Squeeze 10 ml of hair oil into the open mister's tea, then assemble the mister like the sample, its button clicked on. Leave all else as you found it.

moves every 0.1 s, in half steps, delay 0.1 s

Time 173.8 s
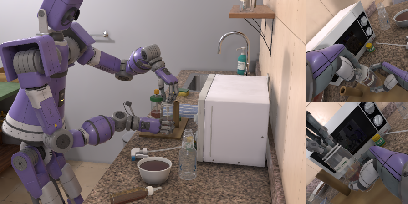C517 R511650655574521564565500424047t516512624i521574625m503575625r487577621e402645597 L511623655500600500423501564010t514466625i522441626m504441625r488447622e459605730

Lt502487496
hold
hold
hold
hold
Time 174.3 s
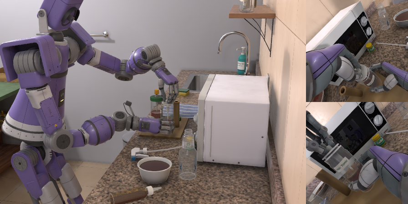C517 R511650655574521564565500424047t516512624i521574625m503575625r487577621e402645597 L511623655500600500423501564010t515466625i522441626m504441625r488447622e459605730

hold
hold
hold
hold
hold
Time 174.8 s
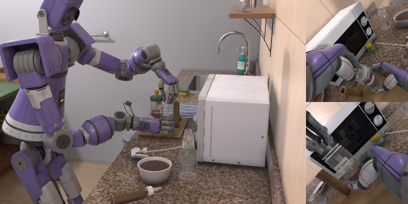C517 R511650655574521564565500424047t516512624i521574625m503575625r487577621e402645597 L511623655500600500423501564010t515466625i522441626m504441625r488447622e459605730

hold
hold
hold
hold
Lt503487496
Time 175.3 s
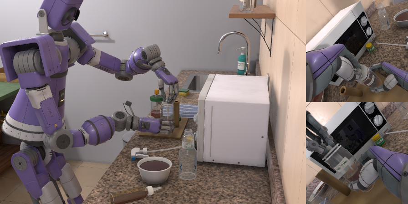C517 R511650655574521564565500424047t516512624i521574625m503575625r487577621e402645597 L511623655500600500423501564010t515466625i522441626m504441625r488447622e459605730

hold
hold
hold
L498500500
L496500499
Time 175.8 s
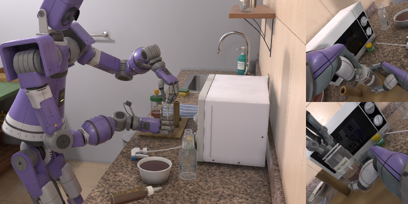C517 R511650655574521564565500424047t516512624i521574625m503575625r487577621e402645597 L511623655500600500423501564010t516466625i522441626m504442625r488447622e459605730

L496502499
L498504500
L498506500
L498508500
L500510500
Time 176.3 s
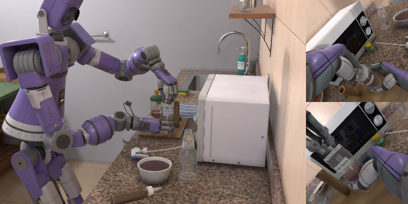C517 R511650655574521564565499424047t516512624i521574625m503575625r487577621e402645597 L510624655500600500423501564010t516466625i522441626m504441625r488447622e459606730

L500510500t502486496i499511496
L500500500t502484495i499512496
Lt502483495
hold
Lt502484495m500504499
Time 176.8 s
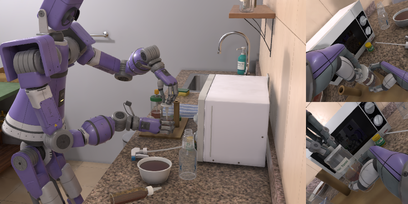C517 R511650655574521564565499424047t516512624i521574625m503575625r487577621e402645597 L510624655500600500423500564010t516466625i522441626m504441625r488447622e458606730

hold
hold
Lt502487496i498511496m500503499
Lt502488496
Li499511496
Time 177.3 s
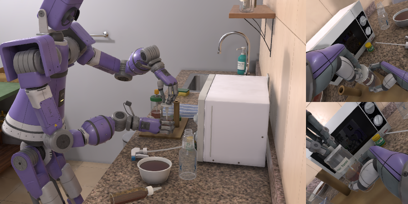C517 R511650655574521564565499424047t516512624i521574625m503575625r487577621e402645597 L510624655500600500423501564010t515466625i521440626m504441626r488447622e458606730

hold
hold
hold
hold
hold
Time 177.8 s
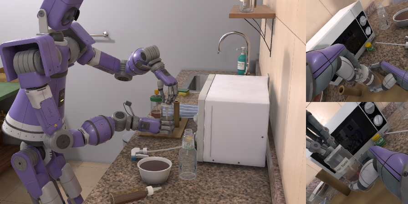C517 R511650655574521564565499424047t515512624i521574625m503575625r487577621e402645597 L510624655500600500423501564010t516466625i522441626m504442626r488447622e458606731

hold
hold
hold
hold
hold
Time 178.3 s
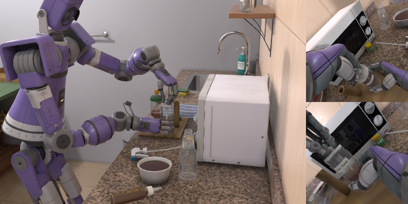C517 R511650655574521564565499424047t515512624i521574625m503575625r487577621e402645597 L510624655500600500423501564010t516466625i522441626m504442626r488447622e458606731

hold
Lt501487496
hold
hold
hold
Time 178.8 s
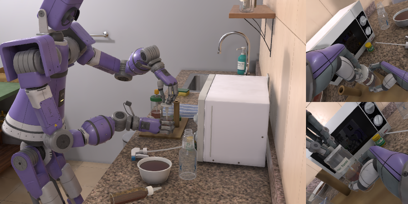C517 R511650655574521564565499424047t516512624i521574625m503575625r487577621e402645597 L510624655500600500423501564010t515466625i522441626m504442626r488447622e458606731

hold
hold
hold
hold
hold
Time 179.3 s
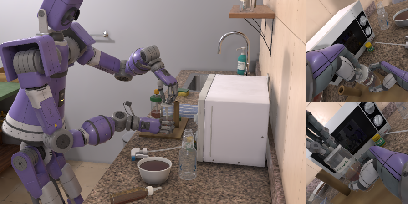C517 R511650655574521564565499424047t515512624i521574625m503575625r487577621e402645597 L510624655500600500423501564010t515466625i522441626m504442626r488447622e458606731

hold
hold
hold
hold
hold
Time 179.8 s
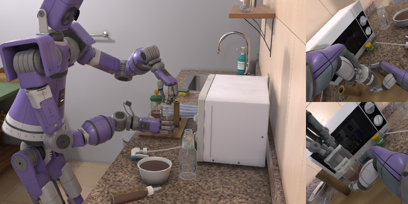C517 R511650655574521564565499424047t516512624i521574625m503575625r487577621e402645597 L510624655500600500423501564010t515466625i522441626m504442626r488447622e458606731

hold
hold
hold
hold
Lt500493498i499506498m500502499
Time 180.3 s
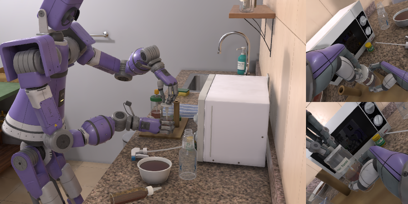C517 R511650655574521564565499424047t516512624i521574625m503575625r487577621e402645597 L510624655500600500423501564010t515466625i522441626m504442626r488447622e458606731

Lt500499500i500501500m500501500
Lt500501500i500499500m500499500r500499500
L500496500t500501500i500498500m500498500r500498500
L500476500t500502500i500498500m500497500r500497500
L502450502t500502500i500497500m500497500r500496500
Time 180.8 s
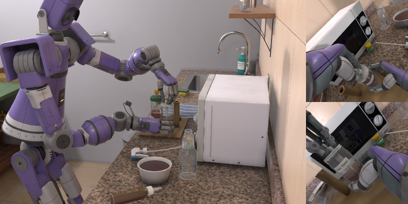C517 R511650655574521564565499424047t516512624i521574625m503575625r487577621e402645597 L510623655500600500423500564014t515468625i521439626m504440626r488445622e459606730

L504426511502498500500t500507500i500493500m500492500r500489500
L507420526t500511499i500489499m500488499r500484500
L516450556500496502500t500515499i500485499m500485499r500481500
L522494586500492502500t500516500i500483500m500483500r500480500
L525520601500490500500t500517500i500483500m500483500r500485500
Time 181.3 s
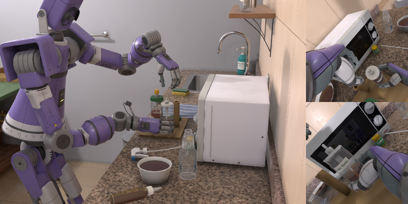C517 R511650655574521564565500424047t516512624i521574625m503575625r487577621e402645597 L512608663500600500422500562042t515481624i522424625m503425625r488426622e462598732

L526528599500492500500t500518500i499483500m501482500r500483500
L526532599500492500500r500487500
L527534595500492500500
L523544584502492500500i500499500
L519558573502494500500
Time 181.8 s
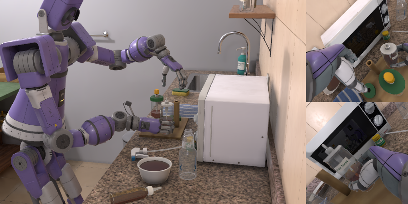C517 R511650655574521564565499424047t516512624i521574625m503575625r487577621e402645597 L519616689500600500417500556082t515502624i521405625m504405625r487405622e448595747

L513568549500496500500
L507574526
L502576509
L500576502
L500574500
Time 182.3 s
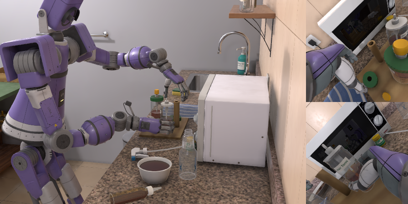C517 R511650655574521564565499424047t516512624i521574625m503575625r487577621e402645597 L521635698499600500416500554082t515502624i521405625m504404625r487404622e440597751

L500574500
L500564500
L500552500
L500530500
hold
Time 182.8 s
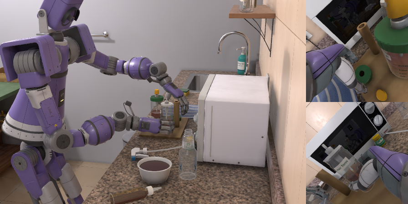C517 R511650655574521564565499424047t516512624i521574625m503575625r487577621e402645597 L521651698499600500416500554082t515502624i521405625m504404625r487404622e438603749

hold
hold
L500508498t500496500i500504500m500505500r500503500
L500518498t500495500i500505500r500504500
L502522500m500505500
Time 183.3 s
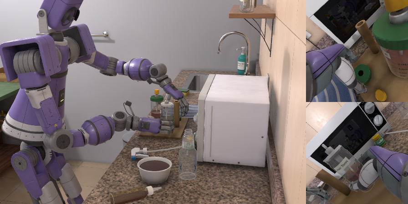C517 R511650655574521564565499424047t516512624i521574625m503575625r487577621e402645597 L521653698499600500416500554076t515499624i521408625m504408625r488407622e437604749

L502520500t500496500i500505500m500505500r500504500
L500516500t500496500i500505500m500505500r500504500
L500516500t500496500i500505500m500505500r500504500
L500514500t500496500i500505500m500505500r500504500
L500510498t500496500i500505500m500505500r500504500
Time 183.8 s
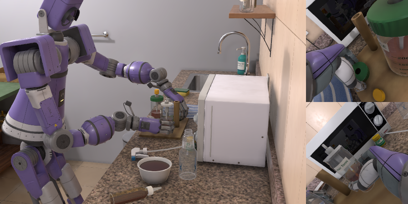C517 R511650655574521564565499424047t516512624i521574625m503575625r487577621e402645597 L522657698499600500416500554064t515494624i521415625m504414625r488412622e437606748

L500506500t500496500i500505500m499505500r500504500
Lt500496500i500505500m499505500r500505500
Lt500500499i501500500m499500500r500505500
Lt500493500i500503500m500501500r500507500
Lt500485499i500506499m501502499
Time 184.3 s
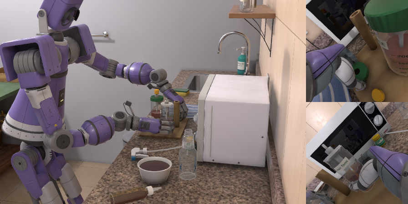C517 R511650655574521564565499424047t516512624i521574625m503575625r487577621e402645597 L522658698500600500416500554059t515492624i521418625m503419625r488419622e437607748

L500496500500498500500t501481499i499510499m501504499
L500476500500490500500m500505499
L500448500500482500500t501482498i500512499m500507499r500502500
L500422498500468500500t501483498
L500404498500456500500
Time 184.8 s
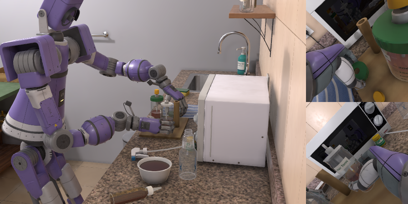C517 R511650655574521564565499424047t516512624i521574625m503575625r487577621e402645597 L521651698499600500411500546056t515489624i521418625m504419625r488424622e437605749

L500394500500450500500i499512499
L500392498500448500500
L497402485500446500500
L494420468500446502500
L485446438500446502500
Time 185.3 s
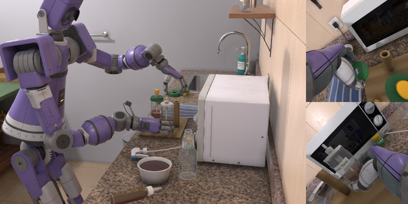C517 R511650655574521563565499424047t516512624i521574625m503575625r487577621e402645597 L521623695500600499400500495056t515489624i521419625m504419625r488425622e447602745

L480468413502446502500
L481482411502454500500e574512412
L484486424500464500500e562474443
L484488434500470500500e560426473
L484490436500470502500e563388482
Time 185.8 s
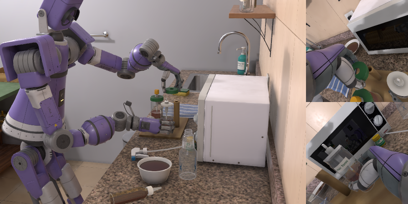C517 R511650655574521563565499424047t516512624i521574625m503575625r487577621e402645597 L517617676500600499409500460056t515489624i521419625m504419625r488425622e462603729

L485490438500466502500e559374471
L486488436500464502500e553380449
L484494434500464502500e545402433
L484508434500464500500e538430422
L488526449500470500500e525458436
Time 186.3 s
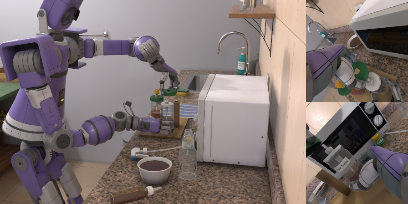C517 R511650655574521564565499424047t516512624i521574625m503575625r487577621e402645597 L512616658499600500428500431056t515489624i521419625m504419625r488425622e478571713

L495538475e510480467
L499536496e503494493
L500518502e500498502
hold
hold
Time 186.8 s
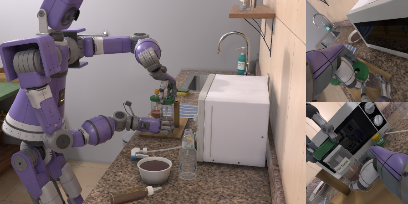C517 R511650655574521564565499424047t516512624i521574625m503575625r487577621e402645597 L511622655499600500432500426056t515489624i521419625m504419625r488425622e480568709

hold
hold
hold
L498502500
L496502497e500494498
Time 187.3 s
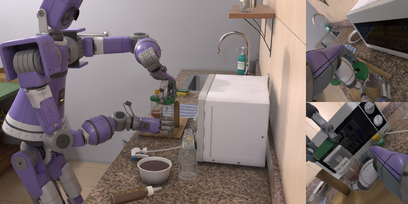C517 R511650655574521564565499424047t516512624i521574625m503575625r487577621e402645597 L511622655499600500432500427056t515489624i521419625m504419625r488425622e480568709

L496502497e500488498
L496502499e500486498
L496506499e500486498
L496508499e500488498
L498508500e500490498
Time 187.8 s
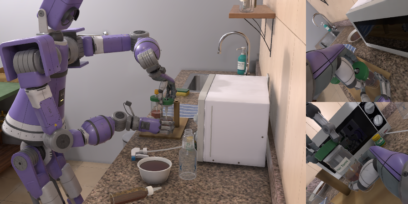C517 R511650655574521564565499424047t516512624i521574625m503575625r487577621e402645597 L510623654499600500432500427056t515489624i521419625m504419625r488425622e480566709

L500510500e500490498
L500508500e500490498
L502508500e500490498
L500512500e501490496
L500514500e501492496
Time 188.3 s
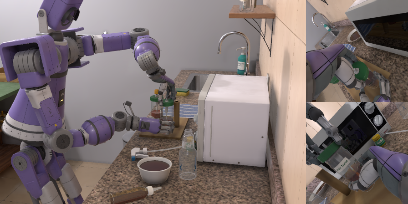C517 R511650655574521564565499424047t516512624i521574625m503575625r487577621e402645597 L510625654500600500432500426056t515490624i521419625m504419625r488425622e480563708

L500500500e500502502
hold
hold
hold
hold
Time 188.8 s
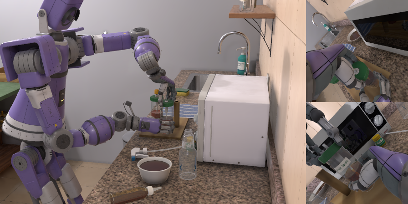C517 R511650655574521564565499424047t516512624i521574625m503575625r487577621e402645597 L510625654499600500432500427056t515489624i521419625m504419625r488425622e480563708

hold
L500498500500524500500
L500498500498552500500
L498500502498582500500
L498502502500602500500e463492587
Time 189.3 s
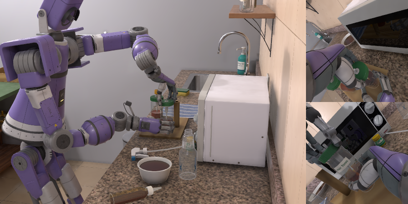C517 R511650655574521564565499424047t516512624i521574625m503575625r487577621e402645597 L511625654499600499416499446056t515489624i521419625m504419625r488425622e479562712

L498500500500610500500
L498500500500612500500
L498500502498610500500e448504578
L498502502498608502500e454492560
L498500502498594502500
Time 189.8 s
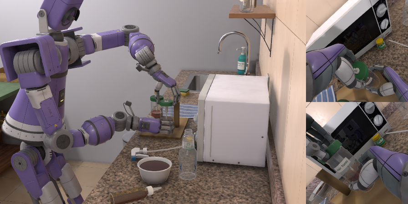C517 R511650655574521564565499424047t516512624i521574625m503575625r487577621e402646597 L510625654499600501409499542056t515489624i521419625m504419625r488425622e467562734

L500498500498582500500
L500502502498576500500t499483498m501506499
L502498502498576500500e502500498
L502498502500574500500
L502498500500578500500
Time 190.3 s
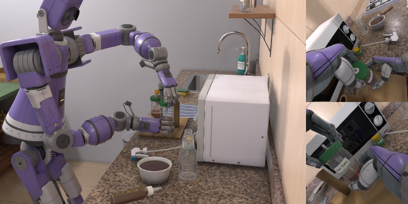C517 R511650655574521563565499424047t515512624i521573625m504575625r487577621e402645597 L510626655500600501462499592056t515489624i521419626m504419625r488425622e463561739

L500498500500584500500e529522467
L500500500500596500500
L500500500500604500500
L500500500500610500500e549514416
L500500498500614500500
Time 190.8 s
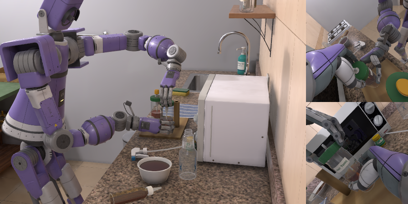C517 R511650655574521563565499424047t516512624i521574625m503575625r487577621e402645597 L510626655500600501543499590056t515489624i521419626m504419625r488425622e471567728

L500500500500614500500
L500502500502598500500e532500410
L500498500502576500500
L502498500502548498500
L502498502502522498500
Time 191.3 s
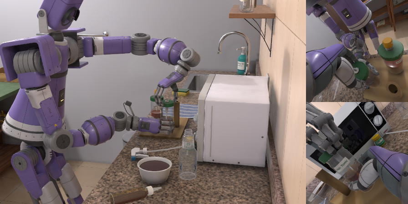C517 R511650655574521563565500424047t517512624i521574625m503575625r487576621e402645597 L510626655500600499596500527056t515489624i521419626m504419625r488425622e481569706

hold
hold
Lt499484499i499511499
Rt500527495i500486497m501492498r500497500 Lt499493500i500505500m501503500
Rt500528495i500485497m501491498 Lt501500500i500499500m500499500
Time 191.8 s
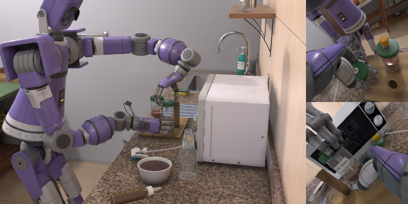C517 R511650655574521563565499424047t516512624i521574625m503575625r487576621e402645597 L510626655500600500598500522056t515490624i520419626m504419625r488425622e481569703

Rt501529495 L500500500500494500500t500501500r500499500
L500500500500474500500t500501500i500498500m500498500r500498500
R500500500 L498500500500448500500t500502500i500498500m500498500r500497500
L498500502500420500500t500504500i500496500m500496500r500495500e478494573
L498500502500400500500t500505500i500494500m500494500r500488500
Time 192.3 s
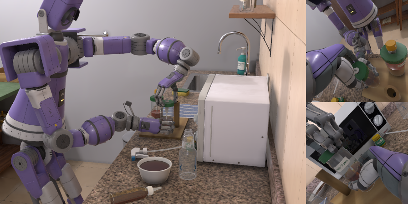C517 R511650655574521564565500424047t516512624i521574625m504575625r487577622e402645597 L510626655500600500588499547061t515492624i521416626m504416625r488422622e480569708

L500500500500390500500r500488500
L498500500498388500500e451486594
L498498500498390500500
L498498500498394500500
L500500498498406500500e463462544
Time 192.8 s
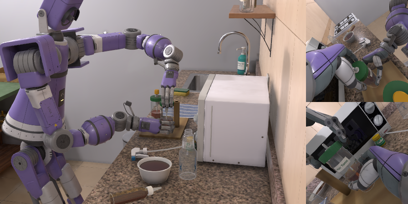C517 R511650655574521564565499424047t516512624i521574625m504575625r487577622e402645597 L510626655500600501509499600071t515497625i521410626m504411625r488410622e469566731

L498500498498418500500
L498498498500426500500
L498500498500428500500e491462502
L500500498500430500500
L500500498500430500500
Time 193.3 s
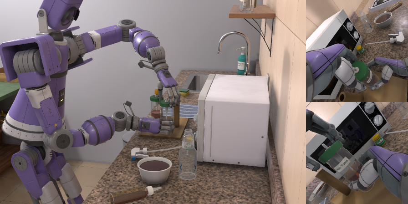C517 R511650655574521564565499424047t516512624i521574625m504575625r487577622e402645597 L510626655500600501440499580071t515497625i521410626m504411625r488410622e463556737

L502500498500422500500
L502500498498410500500e525496466
L502500498498402498500
L502498498500394498500e547492426
L502500498502388500500
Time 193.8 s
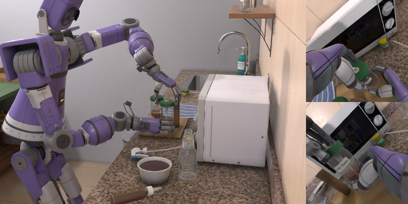C517 R511650655574521563565499424047t516512624i521574625m504575625r487577622e402645597 L510626655500600500401500514071t515497625i521410626m504411625r488410622e468554731

L504500499502386500500e548496401
L502498498500396500500
L500500500500414500500e525502425
L498502500502440502500
L498500500502470500500
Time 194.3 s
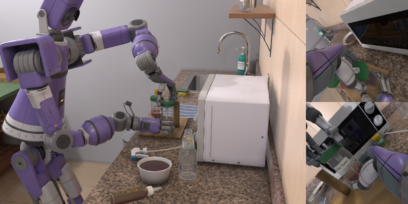C517 R512650655574521563565499424047t516512624i521574625m504575625r487577622e402646597 L511625654500600499427499432071t515497625i521410626m504411625r488410622e478554709

hold
hold
hold
Lt500496500i500503500m500505500r500503500
Lt500495500r500504500
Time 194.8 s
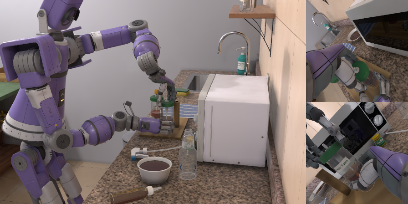C517 R511650655574521564565499424047t516512624i521574625m504575625r487577622e402645597 L510625654500600500433500426071t515497625i521410626m504411625r488410622e479554706

Lt500495500i500504500m500505500r500504500
Lt500496500i500504500m500505500r500504500
Lt500496500i500504500m500505500r500504500
L502500500500504500500t500496500i500504500m500505500r500505500
L500500500500526500500t500501500i500504500m500499500r500505500
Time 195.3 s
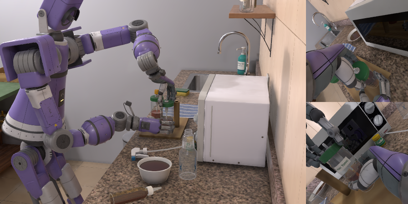C517 R511650655574521564565499424047t516512624i521574625m504575625r487577622e402645597 L510625654500600500432500426059t515491624i521416626m504418625r488416622e479554706

L500500500500552500500i500504500r500505500
L498500500500580502500t499494500i500502500m500502500e477492565
L498500500500602502500t499486499i500505499m500505499
L498500502498612500500t500480498i500508499m500506499e455502597
L498500502498612500500t500483498i500510499
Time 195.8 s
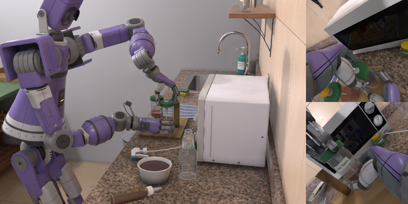C517 R511650655574521564565499424047t517512624i521574625m504575625r487577622e402645597 L510626654499600501402499483056t516489625i521417625m504418625r488422622e475553718

L498500502498608500500t499482498i500512499m500507499r500502500e450508582
L498500502500602500500e458494557
L500500500498590500500t499483498
L502500500498576502500
L502500502498566502500
